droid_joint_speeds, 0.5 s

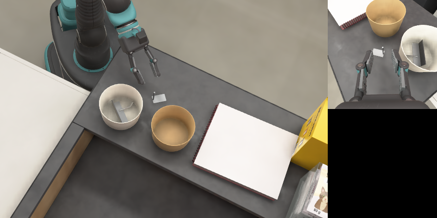R joints -1 -4 64 10 66 169, 573 48 1114, 80 18 -58, 22 -98 0, 40. Torso joints 145. Camera 1212 -242 2388, -37 21 -90, 32 94 9

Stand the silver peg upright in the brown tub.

[-0.02, 0.06, 0.06, -0.02, -0.11, 0.00, 0.71, 0.000]
